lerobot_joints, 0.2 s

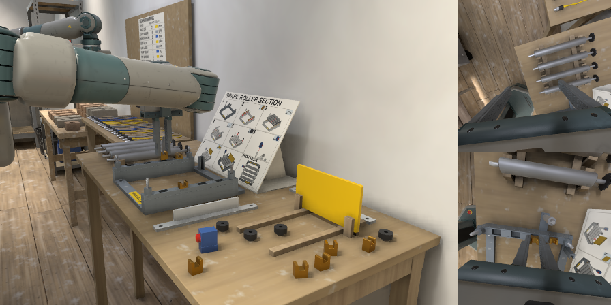R joints 82 0 -82 79 -100 96 -1, 600 117 84, 0 0 -100, 98 -18 0, 23. L joints 107 69 -89 110 -79 103 -66, 514 436 249, 0 0 -100, 95 -31 0, 128. Torso joints 676. Base. Camera -27 -907 375, 65 72 -24, 74 -67 1
{"right_j1.pos": 81.6, "right_j2.pos": 0.0, "right_j3.pos": -81.8, "right_j4.pos": 79.2, "right_j5.pos": -100.0, "right_j6.pos": 96.3, "right_j7.pos": -1.3, "right_grip.pos": 18, "left_j1.pos": 107.0, "left_j2.pos": 69.1, "left_j3.pos": -89.2, "left_j4.pos": 109.8, "left_j5.pos": -78.8, "left_j6.pos": 103.4, "left_j7.pos": -65.8, "left_grip.pos": 100, "t1.pos": 676.5, "forward.pos": 0.0, "left.pos": 0.0, "turn_left.pos": 0.0}

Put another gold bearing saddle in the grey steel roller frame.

{"right_j1.pos": 80.6, "right_j2.pos": -0.1, "right_j3.pos": -82.5, "right_j4.pos": 79.0, "right_j5.pos": -100.8, "right_j6.pos": 95.4, "right_j7.pos": -1.4, "right_grip.pos": 9, "left_j1.pos": 107.0, "left_j2.pos": 69.1, "left_j3.pos": -89.2, "left_j4.pos": 109.8, "left_j5.pos": -78.8, "left_j6.pos": 103.4, "left_j7.pos": -65.8, "left_grip.pos": 100, "t1.pos": 676.5, "forward.pos": -0.1, "left.pos": -0.1, "turn_left.pos": 0.0}
